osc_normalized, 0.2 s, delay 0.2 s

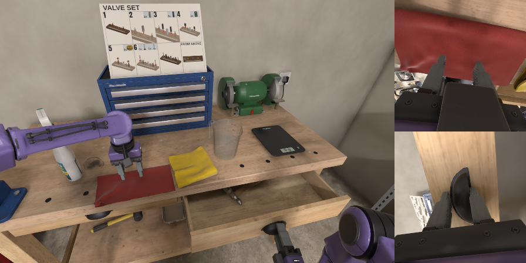R 521 -215 770, 98 18 9, 8 3 -100, 33. L 542 325 937, 0 0 -100, 41 -91 0, 50. Base. Head 10 35. Camera 139 15 1436, 81 14 -57, 18 -98 0

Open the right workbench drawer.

[-0.028, -0.011, -0.003, 0.000, 0.000, 0.000, 0.51, 0.000, 0.000, 0.000, 0.000, 0.000, 0.000, -0.06, 0.000, 0.000, 0.000, 0.000, 0.000]
